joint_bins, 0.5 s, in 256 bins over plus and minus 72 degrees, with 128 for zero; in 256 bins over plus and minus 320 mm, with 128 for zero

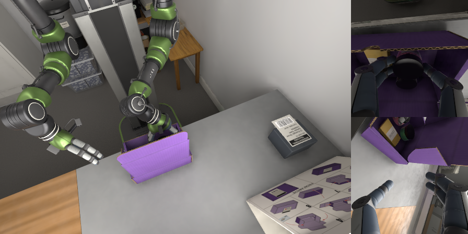R joints 15 -15 116 9 -96 -57, 447 -209 184, 56 53 -64, 47 44 77, 68, tips 0 -43 145, 12 42 147, -12 42 146. L joints -41 0 84 -40 -96 -54, 423 37 54, 23 -4 -97, 17 99 0, 51, tips 0 33 145, 12 -35 147, -12 -35 147. Torso joints 725. Base. Camera 780 5 753, -54 15 -83, 38 92 -8

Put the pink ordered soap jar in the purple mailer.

128 128 128 128 128 128 139 128 128 128 128 128 128 128 128 128 128 129 125 128 129 129 91 128 134 129 128 123 129 128 123 129 128 128 128 128
